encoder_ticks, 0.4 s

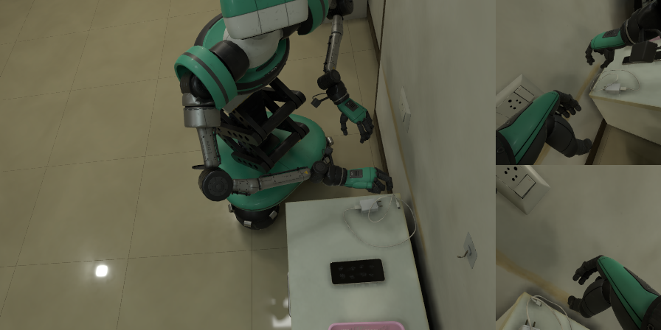R joints 58 36 -77 97 -39 -25 82, 592 20 147, 53 28 -80, 59 55 59, 30, tips 15 24 124, 24 69 126, 6 69 125, -10 41 66, -21 39 60. L joints 3 54 -40 138 -22 -59 80, 394 137 143, 18 -16 -97, -98 -8 -17, 57, tips 15 -10 124, 21 -83 126, 4 -83 125, -12 -84 122, -27 -85 109. Torso joints 67. Camera 946 -612 1410, -50 27 -82, 69 70 -19
2708,2456,1175,3148,1607,1761,2981,30,15,24,124,24,69,126,6,69,125,-10,41,66,-21,39,60,2080,2659,1598,3616,1798,1372,2958,57,15,-10,124,21,-83,126,4,-83,125,-12,-84,122,-27,-85,109,67

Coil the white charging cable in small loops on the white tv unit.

2726,2356,1145,3055,1777,1640,2948,30,15,24,124,24,69,125,6,69,125,-10,41,66,-21,39,60,2072,2664,1600,3612,1792,1381,2967,58,15,-11,125,22,-82,125,4,-83,125,-12,-84,122,-27,-85,109,68
